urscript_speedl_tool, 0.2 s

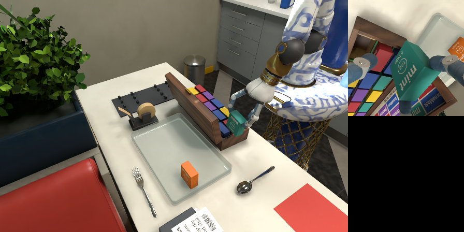R 221 506 570, -39 92 -5, -80 -37 -47, 73, tips 0 -50 147, 37 21 147, -36 20 147. Base. Camera 674, -3 66 75, 100 4 0

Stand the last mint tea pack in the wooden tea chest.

speedl(in_tool([0.000, 0.001, -0.002, 0.00, 0.00, 0.00]), a=5)
rq_move(151)
set_thumb([0.000, 0.000, 0.000])
set_index([0.000, 0.000, 0.000])
set_middle([0.000, 0.000, 0.000])
set_base([-0.166, -0.094, -0.01])
